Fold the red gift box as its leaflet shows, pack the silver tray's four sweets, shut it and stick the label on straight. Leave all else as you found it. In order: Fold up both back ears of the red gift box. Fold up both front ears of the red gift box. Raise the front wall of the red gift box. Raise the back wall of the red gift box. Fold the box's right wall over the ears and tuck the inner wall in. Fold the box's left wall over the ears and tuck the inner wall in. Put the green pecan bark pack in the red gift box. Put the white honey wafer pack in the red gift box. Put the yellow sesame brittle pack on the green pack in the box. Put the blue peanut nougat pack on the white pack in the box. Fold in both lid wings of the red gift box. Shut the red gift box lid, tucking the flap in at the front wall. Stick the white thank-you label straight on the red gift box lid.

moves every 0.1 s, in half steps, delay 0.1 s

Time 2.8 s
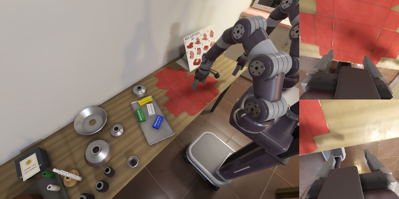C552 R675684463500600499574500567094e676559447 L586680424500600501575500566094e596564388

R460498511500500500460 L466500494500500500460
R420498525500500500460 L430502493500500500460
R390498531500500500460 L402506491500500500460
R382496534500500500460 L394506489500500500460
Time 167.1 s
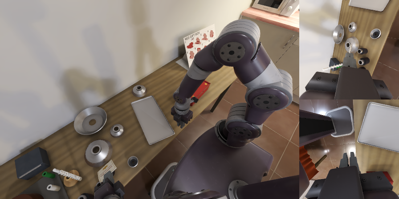C552 R549668342513598488428517567009e564546340 L465649281466565568548574454000e501544246

B491422499
B491423499
B491423500
B491425500
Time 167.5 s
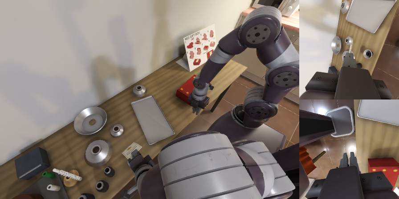C552 R574668364513598488428517567009e589546361 L490649302466565568548574454000e526544267

B491425500
B491427499
B492429499
B492432500
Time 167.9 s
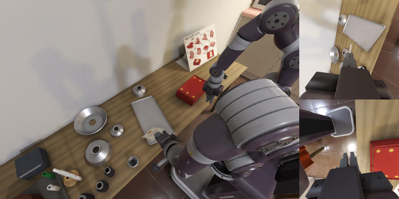C552 R598668383513598488428517568009e613546381 L514649322466565568548574454000e550544287

B493436500
B493438500
B493442499
B493446500
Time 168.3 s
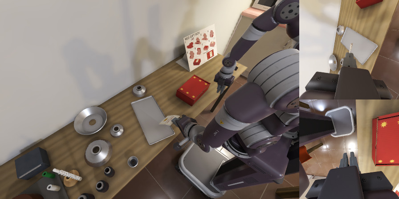C552 R619668401513598488428517568009e633546398 L534649340466565568548574454000e570544304

B494452500
B495456500
B495461499
B496466499
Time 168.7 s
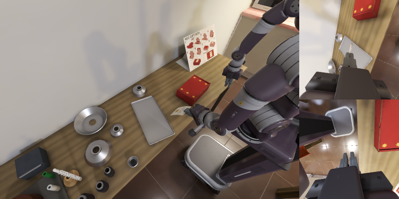C552 R635668414513598488428517568009e647546410 L550649353466565568548574454000e584544316

B497472500
B497477500
B498483500
B499488500
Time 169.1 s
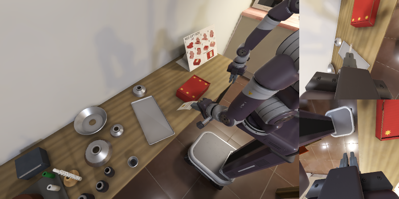C552 R643668421513598488428517568009e655546416 L559649360466565568548574454000e592544323

hold
hold
hold
hold
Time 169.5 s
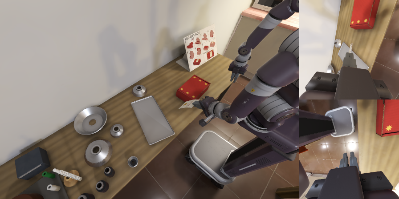C552 R645668422513598488428517568009e656546417 L560649361466565568548574454000e593544323

hold
hold
R458502515502500502491 L482492530496500506500
R412506529504500506500 L463486561492500512500
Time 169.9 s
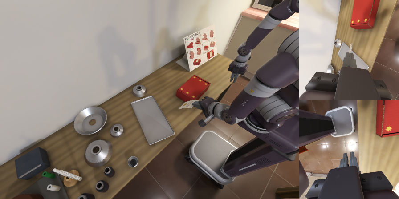C552 R644668422513598488429517568007e655547417 L560649361466565568548574454000e593544325

R385510538506500506500 L463494599492498508500
R377510542506500508500 L478508624494498502500
R375510542506500508500 L504522636496498496500
R375510542506500508500 L526530634496498494500
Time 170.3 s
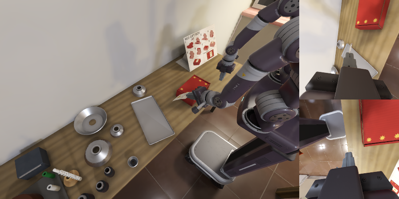C552 R620670431509599492428511568000e643553420 L553649383463567564545574450000e595546341

R377508540506500508500 L546534627496498492500
R377508538506500510500 L560538623496500490500
R384508536506500510500 L574538617498500490500
R394508533506500508500 L583538609498500490500
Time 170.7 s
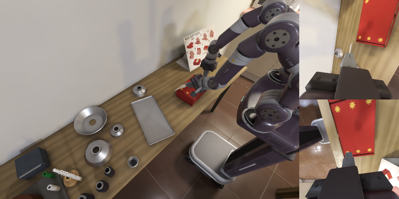C552 R594672439504600496428506569000e631564423 L562657409466571562550569448000e599552359

R410506529506498508500 L585534591500500490500
R428504523 L581528575500502492500
R458502513 L567520555500502492500
L553514539
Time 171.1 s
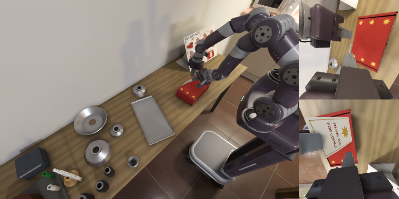C552 R577674445501600499427501568000e625572424 L578664428470574561555565448000e606557371

R500498500 L530508522
hold
hold
hold
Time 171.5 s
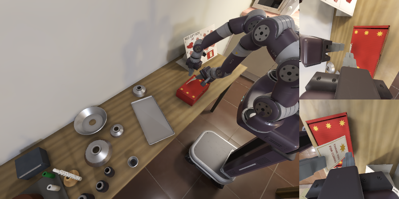C552 R576674445500600500427501568000e625572424 L583666432472574561556564447000e608558373

hold
hold
hold
R502496498
hold
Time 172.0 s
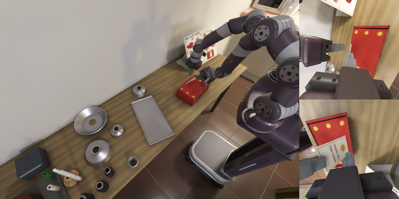C552 R576674445500600500427501568000e625572424 L583666432472574561556564447000e608558373

hold
hold
R508514492 L516514498508498510500
R516530484502502502500 L528532494514496520500
R520540480 L532544486512496518500
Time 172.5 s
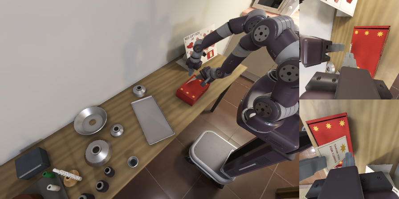C552 R577676444500600500427500568000e625573424 L585668431468571563553568450000e610562376

R516540480 L526548482506498510500
R508542484 L524552480
R500540488 L522552480500500502500
R496534492 L518544482
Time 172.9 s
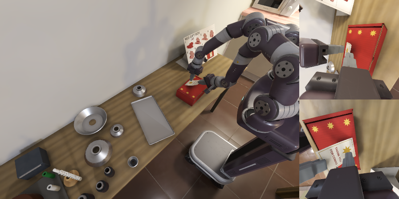C552 R579685441500600500427499569000e622577423 L590678428463566565549574454000e614573383

R498528492 L516534486
R498524496 L510520490
R500522496
R500516498
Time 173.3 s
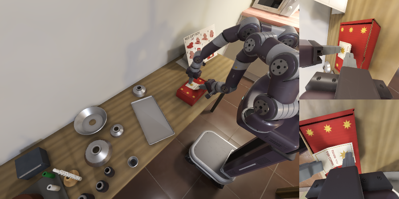C552 R578691440500600500427500569000e621581423 L592684426462566565549574454000e615578385

R502508498
R502508498
hold
hold
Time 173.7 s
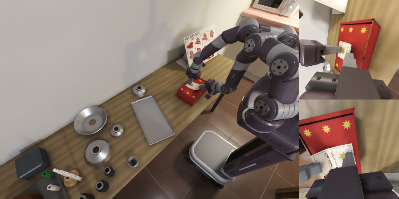C552 R578692440499600500427499569000e620581423 L592684426463565566549574454000e615578385

L502494498500500500514
L504490494
L512480484
R502506498 L514470472
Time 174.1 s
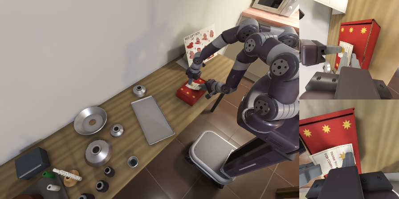C552 R578692440499600501427499569000e620582423 L593683425463565566549574454014e616576384

R504496496 L505460452
R510486490 L489456436
R528486474 L467458426
R543494457 L451462423
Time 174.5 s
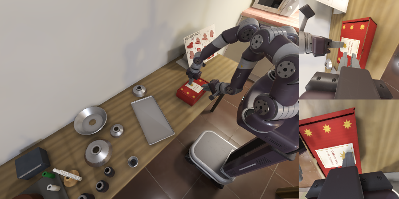C552 R580690439500600500427499569000e622579422 L593675415463566566549574454014e613568376

R538510465 L447468427
R518520484 L451474437
R504516498 L459480451
R502506500 L470486464
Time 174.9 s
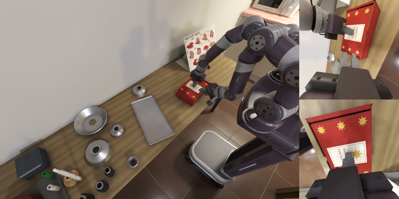C552 R585692433499600501428499569000e622577420 L582669400463566566549574454014e600562365

R504496498 L482492480
R510486492 L494496492
R528486474
R545496459
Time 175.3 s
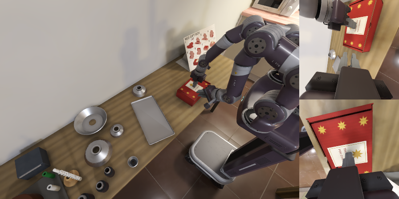C552 R586690432499600501427499569000e624574418 L578668397463566566549574454014e598561362

R538512467
R516520486
R504516496
hold
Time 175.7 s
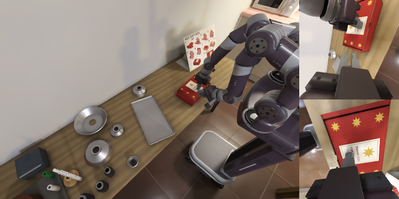C552 R592692427499600501427499569000e624574416 L579668397462565566549574454014e598561363

hold
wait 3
L498500500
hold
hold
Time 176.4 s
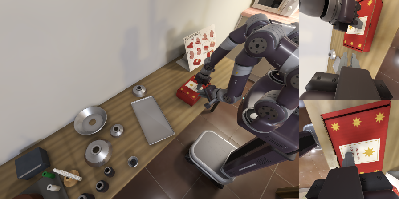C552 R592692427499600501427499569000e624574416 L579668397462565566549574454014e597562363

hold
R502474500498500500540 L500498500500500500540
R506438504498500500540 L500498500500500500540
R514412526500500500540 L502498500500500500540
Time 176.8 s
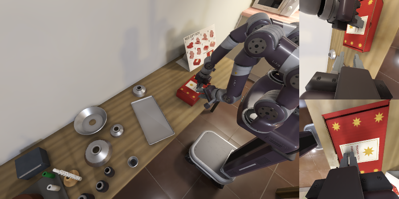C552 R592687427499600500427499569039e627569416 L578668397463566566549574454055e597561362

R527412546500500500540 L504498498500500500539
R533426558500500500540
R533440560500500500516
R529454552500500498500
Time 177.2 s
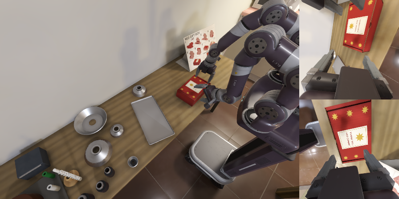C552 R598672437499600500427499569093e636558420 L579668397463566566549574454094e597561362

R523466540
R512480522
hold
R502496500
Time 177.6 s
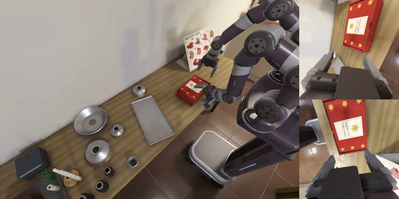C552 R601667443499600500427500569093e640556422 L578668397463566566549574454094e597561362

hold
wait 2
L504498500
hold
hold
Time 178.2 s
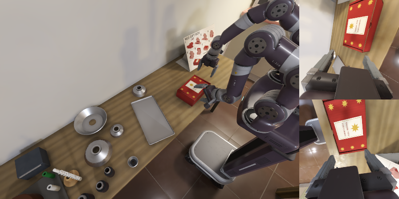C552 R601667443500600500427500569093e640556422 L579668397463566566549574454094e598561363

L502498498
hold
hold
hold
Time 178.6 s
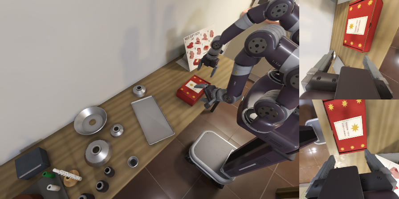C552 R601667443500600500427500569093e640556422 L579668397463566566549574454094e598561362

hold
hold
hold
hold
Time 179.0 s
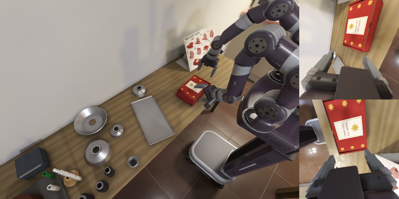C552 R601667443500600500427500569093e640556422 L579668397463566566549574454094e598561362

done
